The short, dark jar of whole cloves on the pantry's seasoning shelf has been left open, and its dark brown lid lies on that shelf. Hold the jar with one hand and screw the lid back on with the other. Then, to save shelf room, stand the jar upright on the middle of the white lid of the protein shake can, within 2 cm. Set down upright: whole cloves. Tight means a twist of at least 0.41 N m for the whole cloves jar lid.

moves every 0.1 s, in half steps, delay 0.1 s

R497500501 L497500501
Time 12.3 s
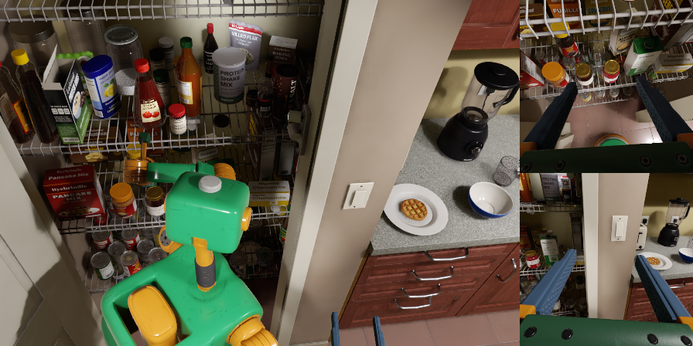C548 R563729355508507599599506492080e538770302 L442734463506574567599489503080e487703428

R497494501 L497496501
R497480501e500482500 L497482501e500482500
R497464501e500464500 L497466501e500464500
R496452503e500452500 L496454503e500454500
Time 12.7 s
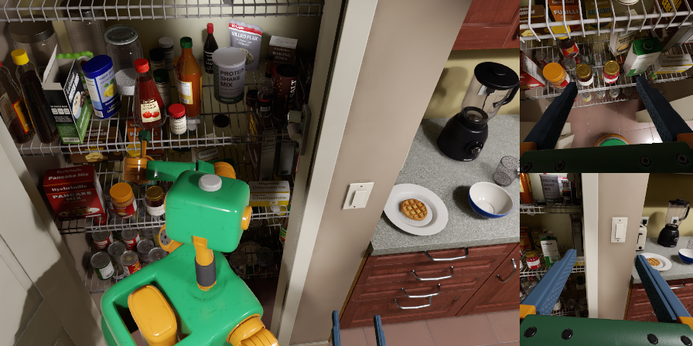C548 R564727355508507599599506492080e539769302 L442732463506574567599490503080e487702428

R496446503e503448499 L496448503e498454499
R497450501e503452499 L497452501e498454499
R497456501e500458500 L497458501e500456500
R497466501e496466503 L497468501e502458501
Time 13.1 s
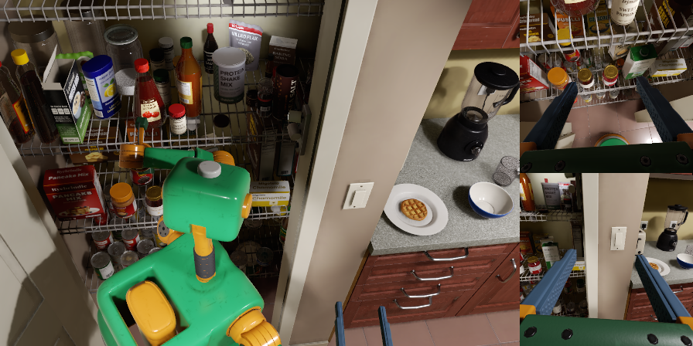C548 R563715355508507599599506492080e539758301 L442721463506574567599490503080e486692428

R497482501e495480502 L497482501e504470502
hold
hold
hold
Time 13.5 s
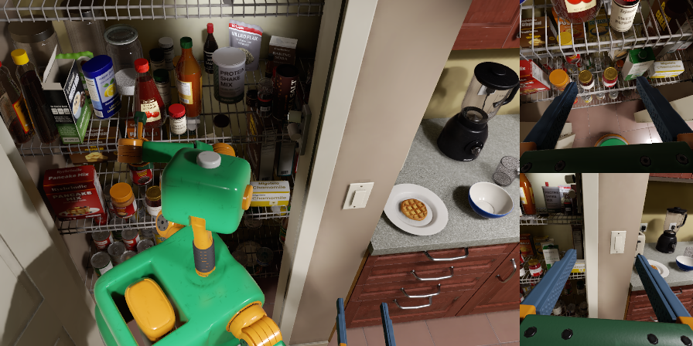C548 R563712355508507599599506492080e538754302 L442717463506574568599490503080e487686428

hold
L508498515504498502500
L518494531509494505497
L535490551513488509500
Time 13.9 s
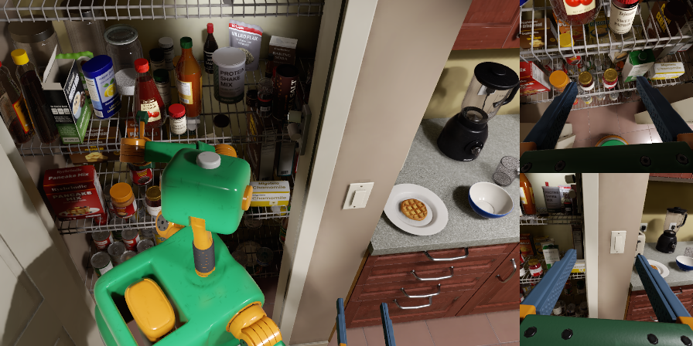C548 R563712355508507599599506492080e538754302 L443717465504572569599490504080e488687428

L547486566519484512497
L560482577524482514500
L569482580529482514497e564616528
L579486574528486512500e549622527
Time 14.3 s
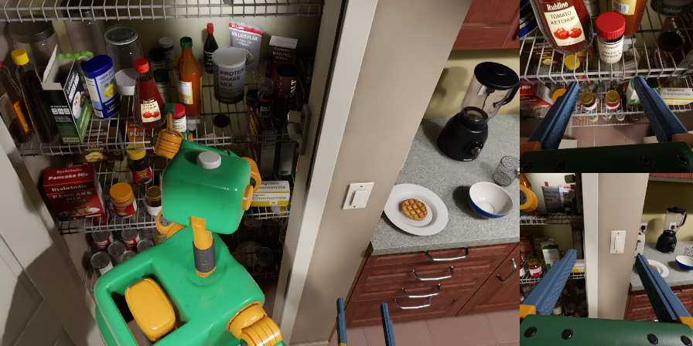C548 R564712355508507599599506492080e538754302 L453714479488562578599499516071e501701431

L585492567522492509500e530616524
R495498502 L587502564520500505500e518600509
L584512565517506502496e511588501
L573524573516508499500e495582513
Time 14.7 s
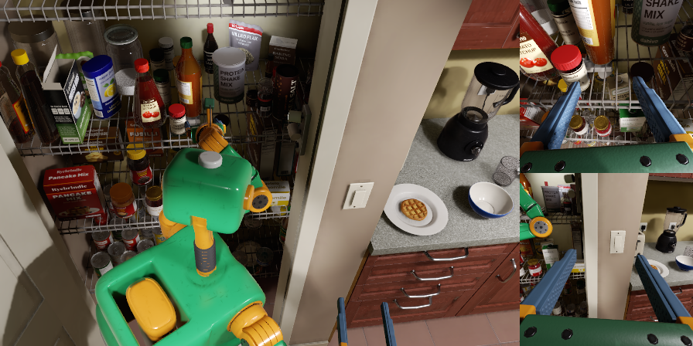C548 R564712355508507599599506492080e538754302 L471713493479548585597503523067e508725436

L558534581516510499500e487582521
L536540583514508498500e480572521
L521540578513506497500e481560515
L508530560510504498500
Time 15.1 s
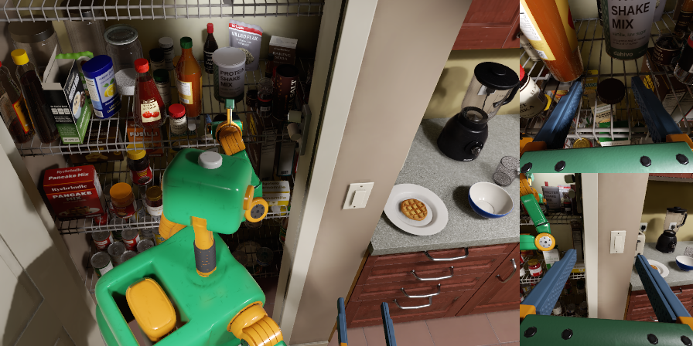C548 R564712355508507599599506492080e538754302 L481719507482540590598501519067e506741439

L501520538509504500500
L500508518
hold
L497500501
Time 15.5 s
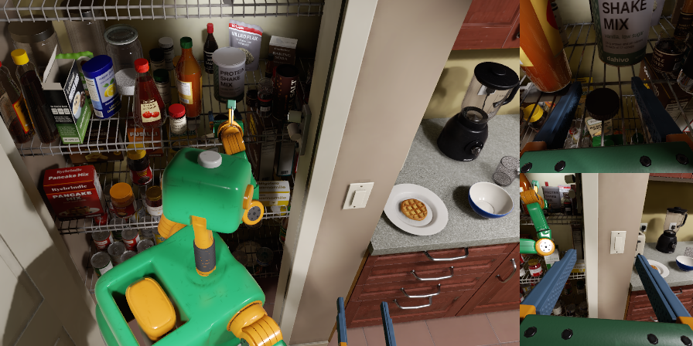C548 R564712355508507599599506492080e538754302 L483723516484534592598500517067e504748441

hold
hold
L494502499
L493504496
L492504494
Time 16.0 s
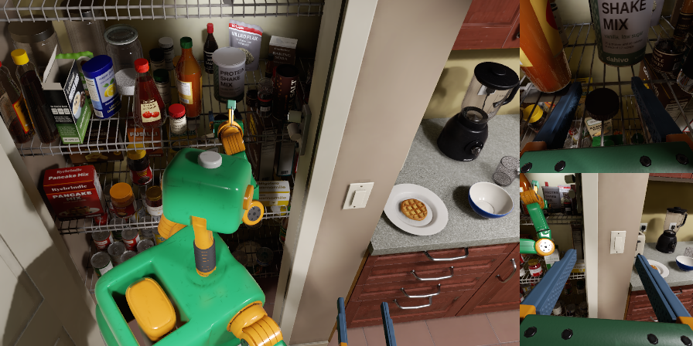C548 R564712355508507599599506492080e538754302 L483723516484534593599500517067e504748441

L491504495
L491504495
L491504495
L493506496
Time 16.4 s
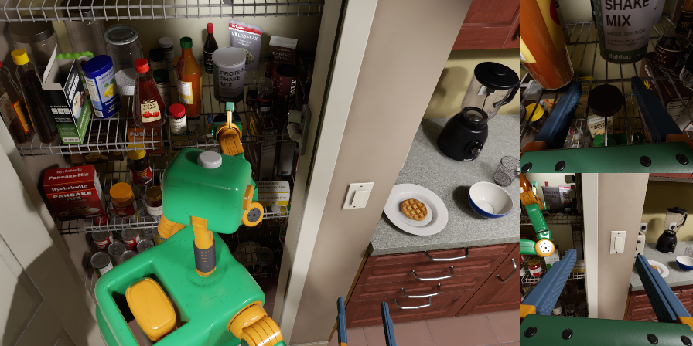C548 R564712355508507599599506492080e538754302 L482724515484534593599500517067e504749440

L496510500
L496512503499498497500
L495514502e491514504
L496514500e487520509
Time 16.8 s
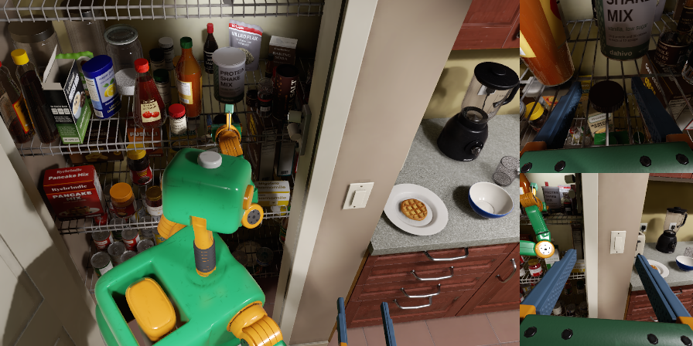C548 R564712355508507599599506492080e538754302 L481726514484534593598500517067e503750440

L496512500e491518504
L497512501e493514501
L496500500e499500502
Le502496501
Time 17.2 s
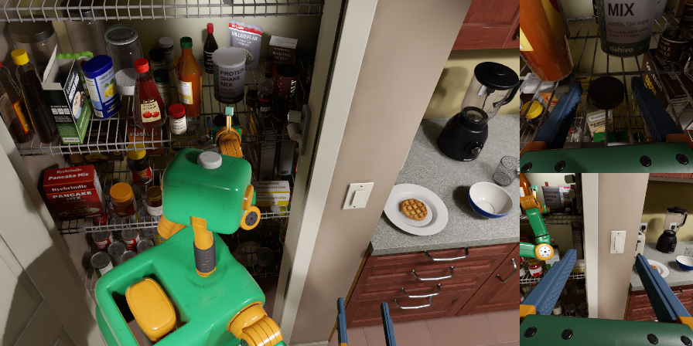C548 R564712355508507599599506492080e538754302 L481727514483534593598500518067e501754441

L497500501
hold
hold
hold
hold
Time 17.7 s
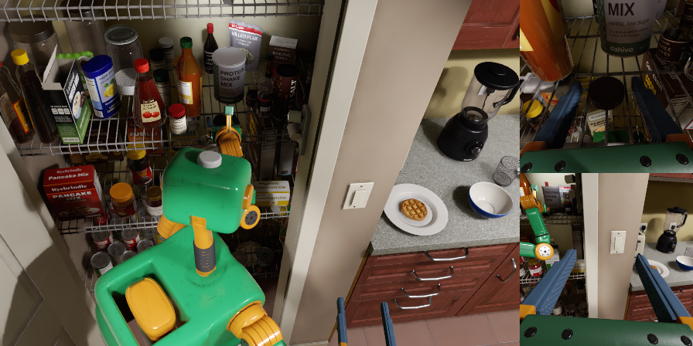C548 R564712355508507599599506492080e538754302 L481727514483534592598499518067e501753441

L496500500500500500460
L496500500500500500460
L496500500500500500460
L497500501500500500490
L497500501500500500490
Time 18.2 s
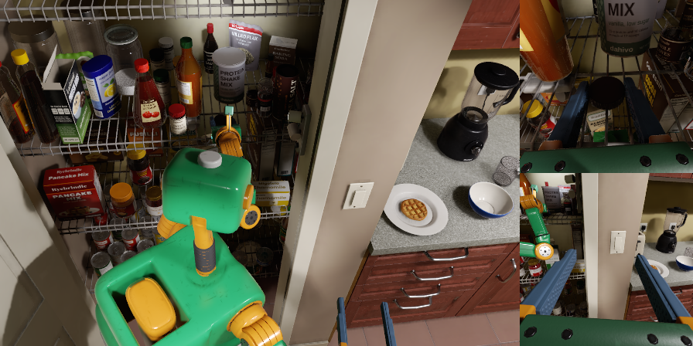C548 R564712355508507599599506492080e538754302 L481727514483534592598500518046e501753441

L497500501500500500490
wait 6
L496500500
L493500501
hold
L493502501
hold
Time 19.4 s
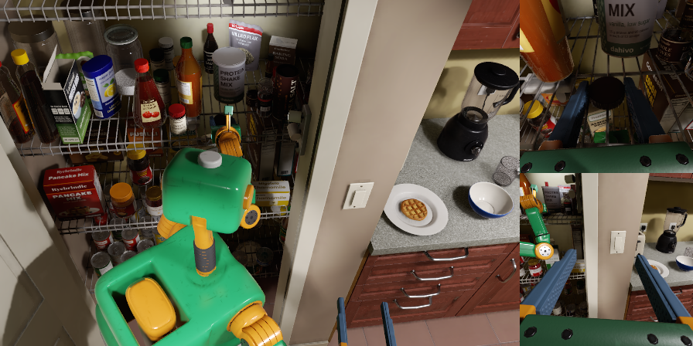C548 R564712355508507599599506492080e538754302 L481727515483534592598500518046e501753441

hold
L496484498
L495468493
L488460478499494502500
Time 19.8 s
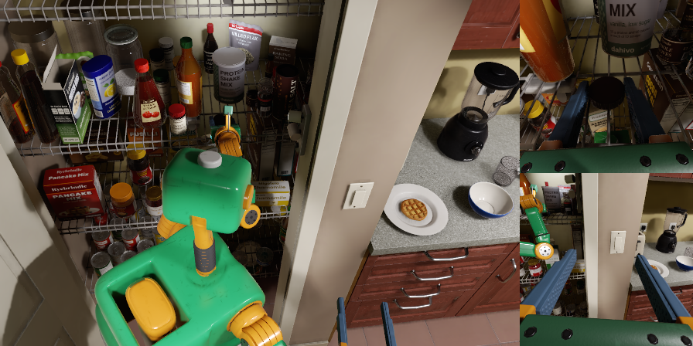C548 R564712355508507599599506492080e538754302 L481726514483534592598500518046e502752442

L477460461497484505500
L461464435495468509500
L447468415494456508500
L437474403495450506500
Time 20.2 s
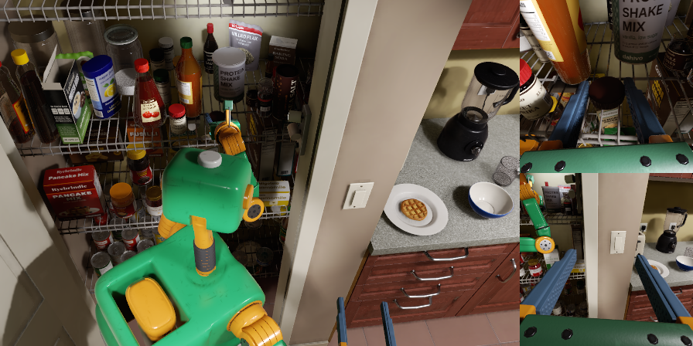C548 R564712355508507599599506492080e538754302 L477718506472536589596503528046e504745442

L431478402493446505500
L430482409494444504500
L431486414496442504500
L436490418497444505500e499494502
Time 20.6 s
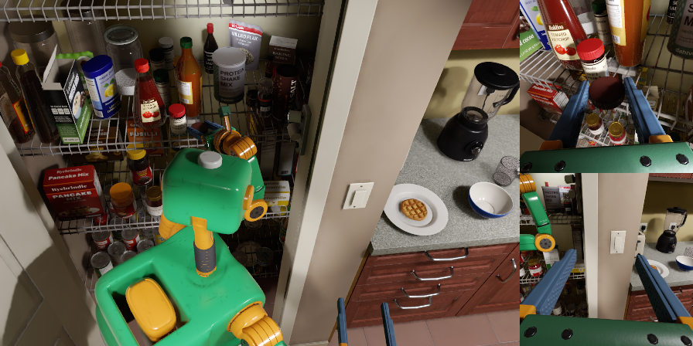C548 R564712355508507599599506492080e538754302 L466714489445537575582508556046e506741441

L443490422496444507500e498496504
L448490425495444506500e493498514
L456490428494444508500e492502516
L462490434495444509500e495502509
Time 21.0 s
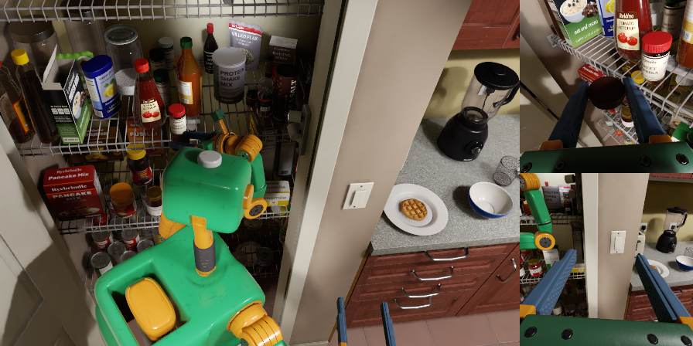C548 R564712355508507599599506492080e538754302 L453711470417536543551513585046e505739442

R496500503 L467488436495446511500
R494506508500496496500 L473486437492448512500
R490512515503490490500 L481484441491448513500
R488522523504480484500 L487484446490448515500
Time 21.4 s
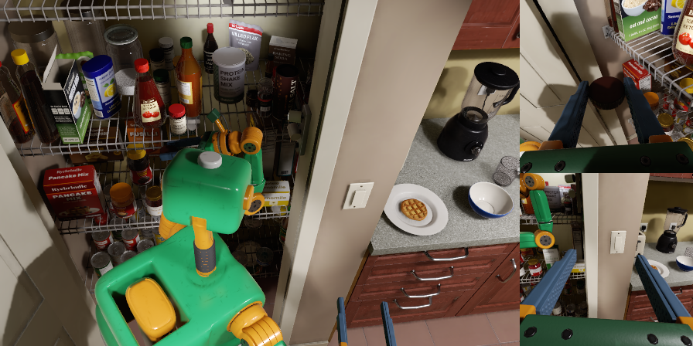C548 R564713356507507600600505493080e538754302 L447708456405531508514519597046e503740445

R488530532502474479500 L494484450490448515500
R487534538502472474500 L501484453488448514500
R485536539503470472497 L505482455489450512500
R483534538501468471500 L510482458488450514500
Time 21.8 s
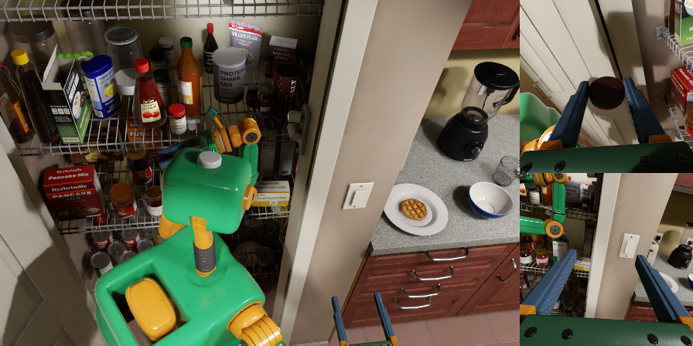C548 R562718362491505599599490510080e539758305 L446705445407519470475526593046e498742452

R484530537499468470500 L517482462488450514500
R485526535498470468500 L524482465488450514500
R486524533498472468500 L529484470487450513500
R486520533496472469500 L539486472488450514500
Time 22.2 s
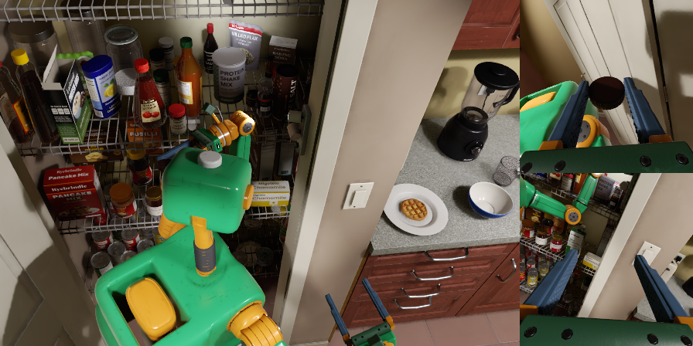C548 R559725371469508595590470532077e543757308 L451700437423507437441529576046e491744458

R484518532494472468500 L547488474491450513500
R485514530492474467500 L555490476493450514500
R486512529492474467497 L564496476493450514500
R485510526490476466500e535460524 L574502477496450516500
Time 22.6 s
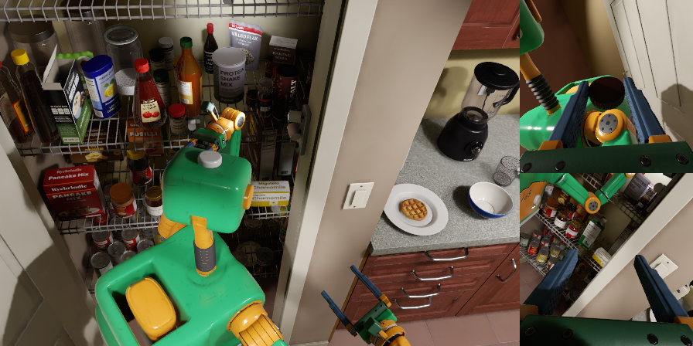C548 R556729378453521586572452551077e549750309 L461698432450494414416526547046e484747462

R485508526488478465496 L585510478500448518500
R484504528488478465500 L597522477504450520500
R484504528488478467500 L604532476506452523500
R482502527486480466500 L611546475512452524500
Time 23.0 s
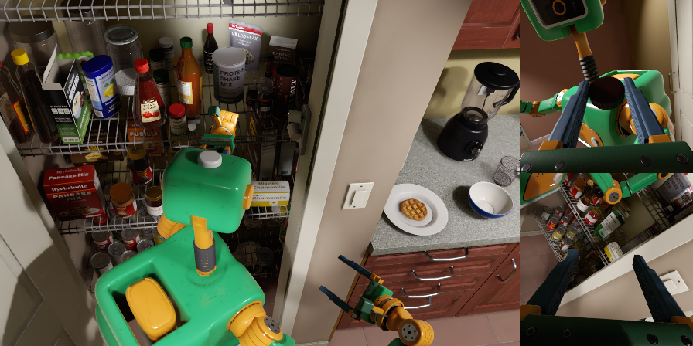C548 R553731384445540574547442567073e557743317 L479700427484489402402514514046e479751464

R479502528487480464500e526464551 L614558474516454526500
R478502531487480464497e521452547 L611570471519458525500
R476502530486480466500e517450542 L606580468520462522500
R475504532486482466500e511450546 L600588465524464519500
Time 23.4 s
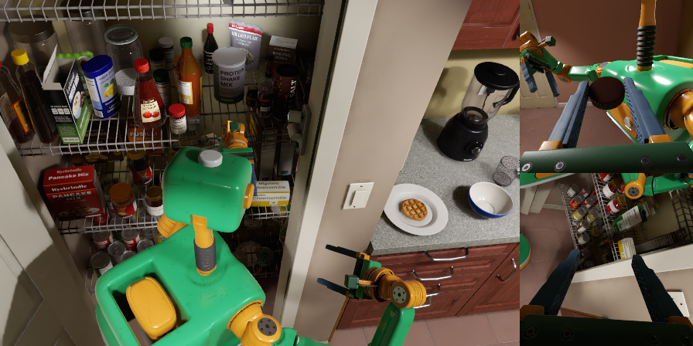C548 R550731389447559561524441577070e563735328 L500709423513496401401498487046e476756462

R475506532486482466500e507448548 L592592464525468517500
R475508532484482465500e502446546 L585596460527470514500
R473508531486480466500e496444543 L577598458527472509500
R473512531485480468497e491446545 L565590456528476503500
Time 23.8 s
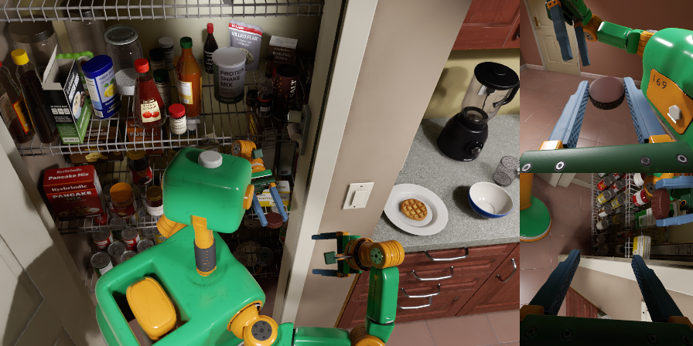C548 R545733396457578546498449586070e565724338 L521727416535515408408490463046e476762458

R473516527485480468500e486448545 L550576458526480497500
R478518522485478468500e483450543 L535554466520486496500
R482520518484478470500e480452539 L522536475513490497500
R487520509483476471500e478456536 L510518485508496497500
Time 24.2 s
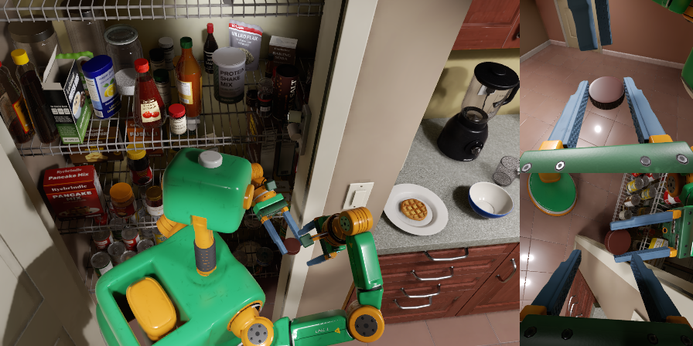C548 R540736403474593527470466589067e562712347 L535746407550532420416497446046e476768454

R491520500481476470500e474458529
R498518490480478474500e472458524
R503514486478480478500e472462520
R495510497484486483500e474468525
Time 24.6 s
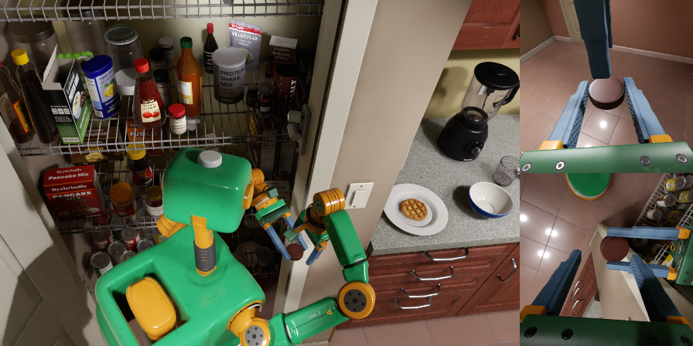C548 R539741404492599510451487586067e557703353 L537748406552534422417500445046e476768453

R484508514489492490500e472474533
R478506527496498496500e473480531
R478504527e479488528
R485502517
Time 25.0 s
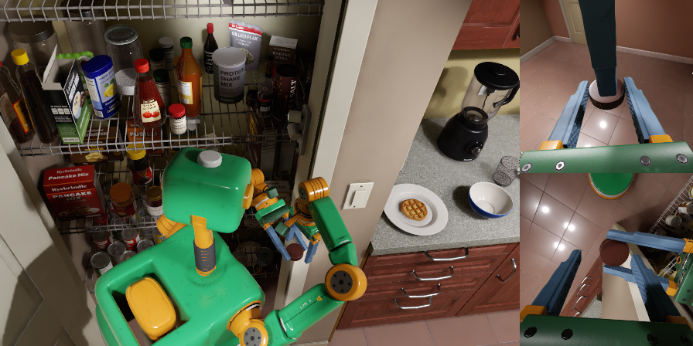C548 R537742406500600500444500583067e551697359 L537748405552534422417500445046e476768453

hold
hold
hold
hold
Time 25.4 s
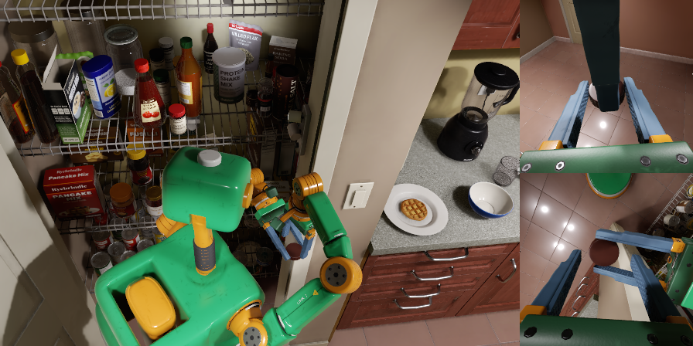C548 R535743408500600500444500583067e550697361 L537748406552534422417500445046e476768453

hold
R497500496 L500500496
R498500495
hold
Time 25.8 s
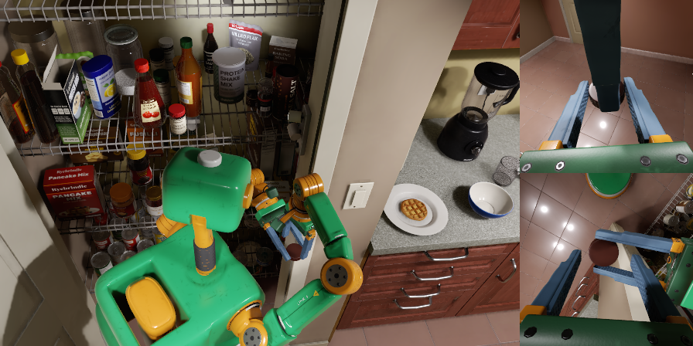C548 R535743408500600500444500583067e550697361 L537748405552534422417500445046e476768453

hold
hold
R501510498
R504522497498500499497
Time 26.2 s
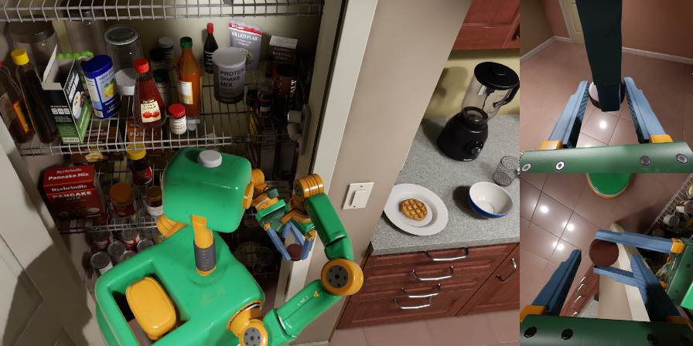C548 R535743408500600500444500583067e550697360 L537748405552534422417500445046e476768453

R505530498
R504530497500500500497
R502528496
R499522497
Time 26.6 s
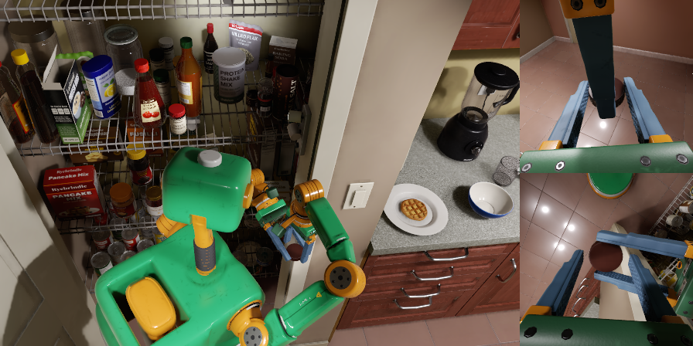C548 R536748408500600499444501583061e552699360 L537748405552534422417500445046e476768453

R497512496
hold
hold
R498500499500500500460
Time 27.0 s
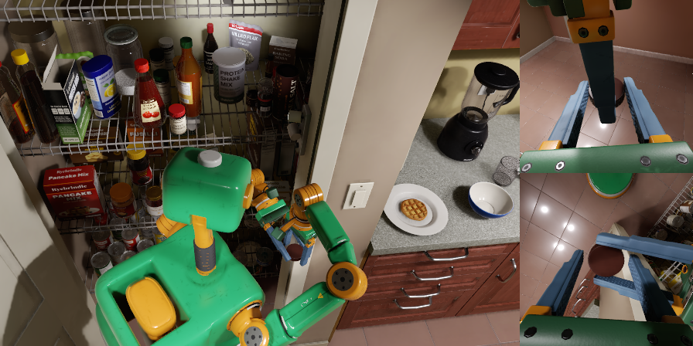C548 R536751408500600500444500583061e553700360 L537748405552534422417500445046e476768453

R499500497500500500460
R499500497500500500460
R499500497500500500490
R499500497500500500490
R499500497500500500490
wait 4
L497498496500500500513
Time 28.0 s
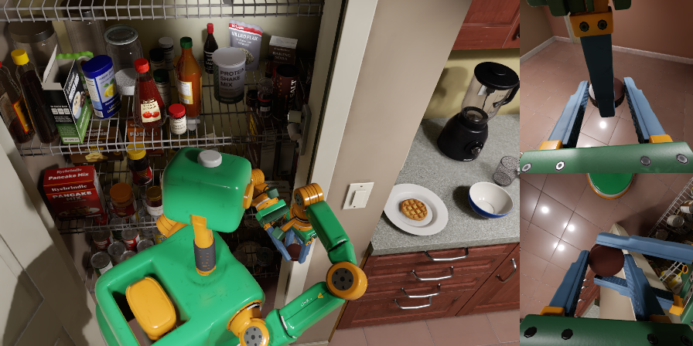C548 R537751408500600499444501583045e553700360 L537748405552534422417500445046e476768453

hold
L499500497
hold
L493500505
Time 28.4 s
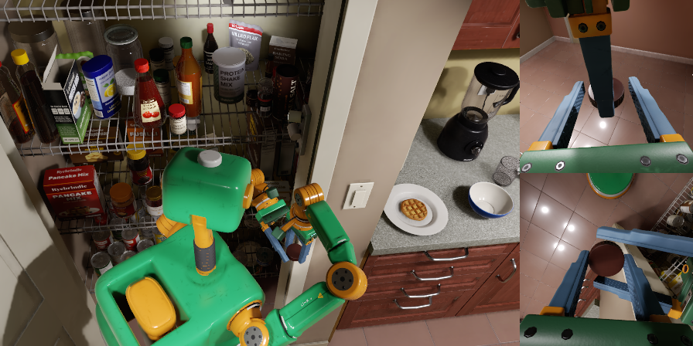C548 R537751408500600499444501583045e553700360 L537748405552534422417500445059e476768453

L484498519
L473494536500498500500
L463492551
R497498496500498500500 L456490565499490502500
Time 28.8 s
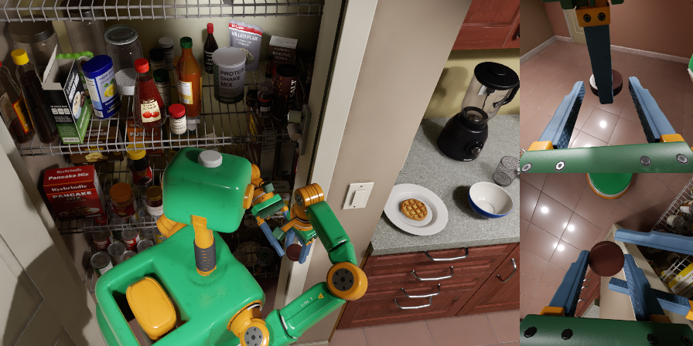C548 R537751408500600499444500583045e553700360 L534748409552534422417500444059e473768454

R500496496500494500500 L452486577497474505500
R505492491500488500500 L454480582496462507497
R507488486501482498500 L457476586498456508500
R510484480501476498500 L465474588500454509500
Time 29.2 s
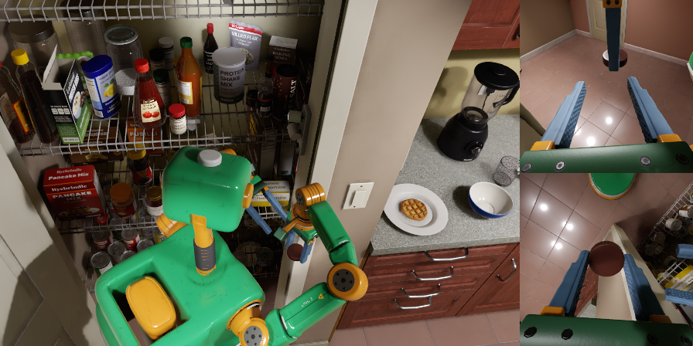C548 R537750407500600499439500580045e553701359 L524744427566535434430496429056e460766459

R513482478501472498500 L472470587502454510500
R513482478500472500500 L479468586504452511500
R515482479500472500500 L486468585504452509500e472460520
R513482478500470500500e499494484 L490466582504452509496e477456520
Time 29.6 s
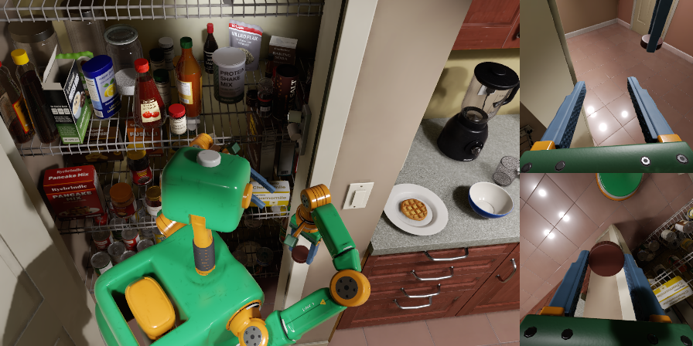C548 R540746403500600500425500566045e554701356 L518738446582541459458494409056e449760463

R513482478501470498500e496486480 L491462580504452509500e475448519
R512482477501470498500e494484481 L488460577507450508500
R512480477500470500500e494486481 L487458574507450508500
R512482477500472500500e495490484 L487456574505452507500
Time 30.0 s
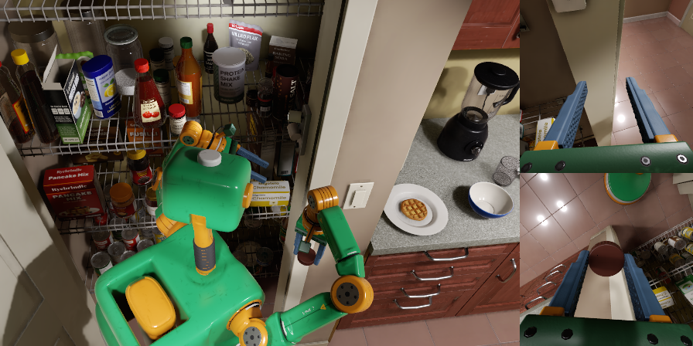C548 R543742399500600500412500548045e554699352 L517730463587548490491496401052e443749467

R512484481501476498500 L485456573506452505500
R510488485501480498500 L480458575508450502496
R506492488500486500500 L474460579507450499500
R503496490498492499500 L467466584507452495500e478468491
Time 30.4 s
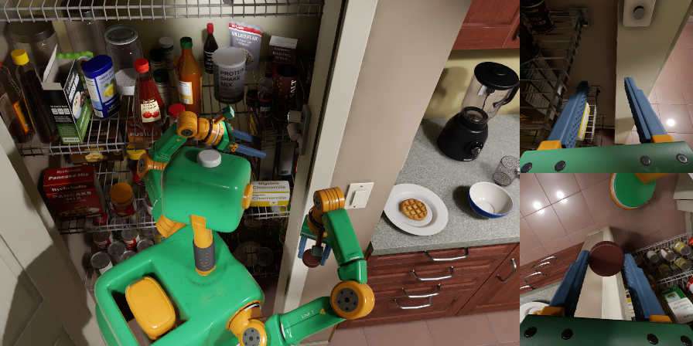C548 R545739396500600500406500533045e554698349 L513722479583551522525500403048e436735467

L461476595508452493500e488490496
Re500500504 L460488601509454491500e505518503
L462498606510458489500e519542507
R501500498 L465508605508464488500
